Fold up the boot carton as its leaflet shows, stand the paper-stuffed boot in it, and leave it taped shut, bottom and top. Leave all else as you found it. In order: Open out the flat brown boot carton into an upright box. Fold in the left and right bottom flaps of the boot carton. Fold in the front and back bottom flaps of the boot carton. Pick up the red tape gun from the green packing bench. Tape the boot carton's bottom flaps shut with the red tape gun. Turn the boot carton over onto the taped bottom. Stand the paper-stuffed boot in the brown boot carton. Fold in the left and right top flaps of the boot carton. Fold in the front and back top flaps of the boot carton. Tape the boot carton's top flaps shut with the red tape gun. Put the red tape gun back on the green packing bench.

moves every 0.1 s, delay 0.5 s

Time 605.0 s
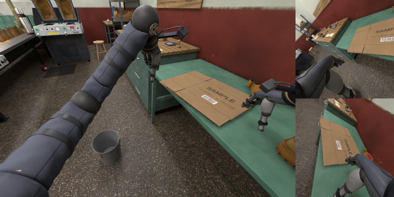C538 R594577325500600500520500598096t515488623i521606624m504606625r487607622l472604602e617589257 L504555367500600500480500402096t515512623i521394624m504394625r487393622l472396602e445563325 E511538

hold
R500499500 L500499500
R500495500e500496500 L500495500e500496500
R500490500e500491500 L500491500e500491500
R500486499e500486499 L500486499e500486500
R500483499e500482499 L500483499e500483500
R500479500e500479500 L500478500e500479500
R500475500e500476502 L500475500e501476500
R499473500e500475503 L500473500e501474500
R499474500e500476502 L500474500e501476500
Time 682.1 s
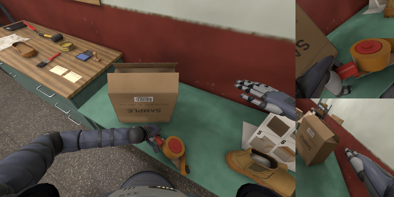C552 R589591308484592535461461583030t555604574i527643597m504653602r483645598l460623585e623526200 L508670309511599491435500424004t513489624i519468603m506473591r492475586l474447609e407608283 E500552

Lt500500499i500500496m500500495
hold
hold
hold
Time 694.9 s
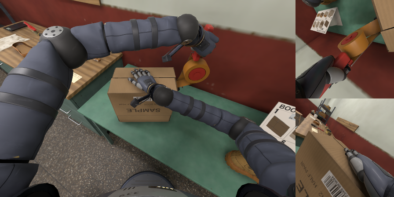C552 R487613354481590538461457582030t557603574i527644596m505654602r482645597l460622585e581600292 L552559373524522595421447532000t538430603i519468584m506469576r491466576l482473572e446536317 E500552

Ri497493507 L456492502500501484500
L453498502500500483500
Rt499500502m500498502 L452501502500500482500
L452505502500500483500
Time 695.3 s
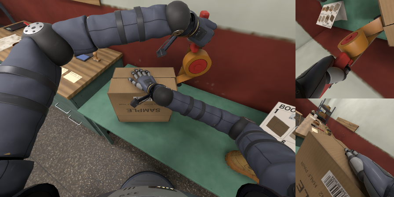C552 R487613354481590538461457582030t556603575i527644597m504654602r482645598l460622585e581600293 L544549373524519595414458530000t538430603i520468584m506469576r491466576l482473572e438534317 E500552

L452509501500500484500
Rr500500501 L455511501500501488500
Rm499498502 L460512501500501492500
L466511501501500495500
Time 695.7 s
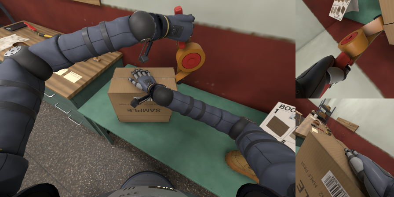C552 R487613354481590538461457582030t556603575i527643597m504653602r482645598l460622585e581600293 L527546373528512595406485530000t539430603i519468584m506469576r491466576l482473572e418546316 E500552

Rt500500499i498495506m500498503 L471510501501500497500
Rt500501499r501496504 L472510502500500498500
R503508500 L472510502500500498500
R502502499r500497503 L474509502500500499500
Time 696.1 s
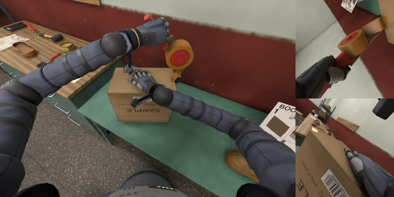C552 R488613354481591538461458582030t556603575i526643598m504653602r482645598l460622585e582600293 L508547373530503595405512530000t539430603i519468584m506469576r490466576l482473572e402567307 E500552

R502496496i499494506m500498502r500501499 L478508502500500500500
R503494483i499494506m500499501r500501498 L484506502
R503494468i500496504m500501499e504502497 L488505501
R502496454m500502498e504507492 L490504500
